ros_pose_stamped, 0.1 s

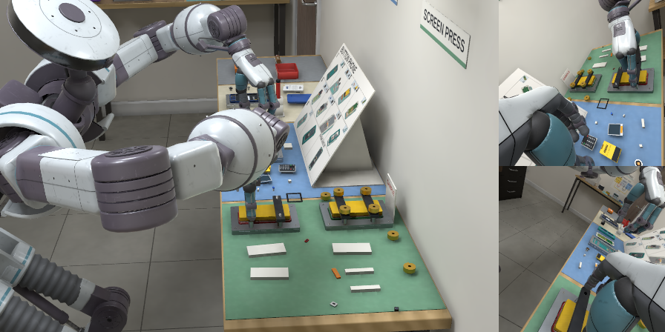R 560 -54 65, -3 0 -100, -7 100 0, 73, tips 21 -6 153, 21 120 155, 9 56 80. L 571 240 161, 0 0 -100, -75 66 0, 33, tips 21 -31 153, 34 -84 155, 9 -85 155. Camera 593 -1417 838, -2 89 -45, 100 1 -2
right_pose: {position: {x: 0.5595, y: -0.0541, z: 0.0646}, orientation: {x: 0.033, y: -0.999, z: 0.000, w: 0.014}}
right_gripper: {position: 0.0732}
right_thumb: {thumb_x: 0.0214, thumb_y: -0.0058, thumb_z: 0.1533}
right_index: {index_x: 0.0211, index_y: 0.1200, index_z: 0.1547}
right_middle: {middle_x: 0.0085, middle_y: 0.0555, middle_z: 0.0795}
left_pose: {position: {x: 0.5712, y: 0.2400, z: 0.1615}, orientation: {x: 0.410, y: -0.912, z: -0.002, w: 0.000}}
left_gripper: {position: 0.0329}
left_thumb: {thumb_x: 0.0215, thumb_y: -0.0314, thumb_z: 0.1531}
left_index: {index_x: 0.0335, index_y: -0.0844, index_z: 0.1545}
left_middle: {middle_x: 0.0094, middle_y: -0.0850, middle_z: 0.1546}

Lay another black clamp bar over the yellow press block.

right_pose: {position: {x: 0.5600, y: -0.0544, z: 0.0621}, orientation: {x: 0.033, y: -0.999, z: 0.000, w: 0.014}}
right_gripper: {position: 0.0583}
right_thumb: {thumb_x: 0.0214, thumb_y: 0.0155, thumb_z: 0.1560}
right_index: {index_x: 0.0223, index_y: 0.0982, index_z: 0.1572}
right_middle: {middle_x: 0.0085, middle_y: 0.0556, middle_z: 0.0794}
left_pose: {position: {x: 0.5712, y: 0.2401, z: 0.1615}, orientation: {x: 0.410, y: -0.912, z: -0.002, w: 0.000}}
left_gripper: {position: 0.0335}
left_thumb: {thumb_x: 0.0214, thumb_y: -0.0315, thumb_z: 0.1535}
left_index: {index_x: 0.0336, index_y: -0.0843, index_z: 0.1550}
left_middle: {middle_x: 0.0094, middle_y: -0.0849, middle_z: 0.1547}
